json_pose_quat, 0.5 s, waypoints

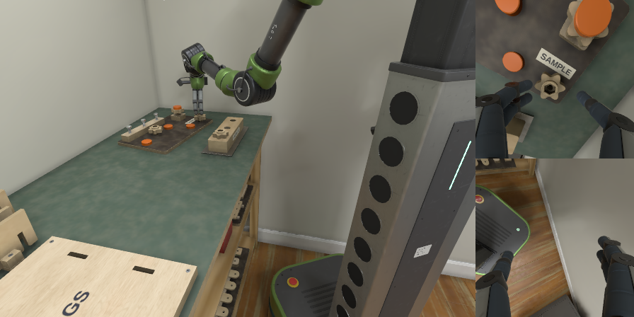R 197 -210 767, 38 -11 -92, 69 -63 36, 126, tips 0 -75 146, 12 74 147, -12 74 147. L 638 401 889, 0 0 -100, 97 -22 0, 68, tips 0 43 145, 12 -42 146, -12 -42 146. Base. Camera -505 572 1241, 85 -26 -47, -29 -96 0
{"right": {"position": [0.197, -0.210, 0.767], "rotation": [0.133, 0.889, 0.411, 0.150], "gripper": 0.126, "thumb": [0.000, -0.075, 0.146], "index": [0.012, 0.074, 0.147], "middle": [-0.012, 0.074, 0.147]}, "left": {"position": [0.638, 0.401, 0.889], "rotation": [0.002, -0.782, -0.623, 0.000], "gripper": 0.068, "thumb": [0.000, 0.043, 0.145], "index": [0.012, -0.042, 0.146], "middle": [-0.012, -0.042, 0.146]}, "base": [0.000, 0.000, 0.000]}

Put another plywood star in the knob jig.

{"right": {"rotation": [0.133, 0.889, 0.411, 0.151]}, "left": {"position": [0.637, 0.401, 0.862], "rotation": [-0.004, -0.782, -0.623, 0.000], "gripper": 0.063, "thumb": [0.000, 0.041, 0.145], "index": [0.012, -0.040, 0.146], "middle": [-0.012, -0.040, 0.146]}}
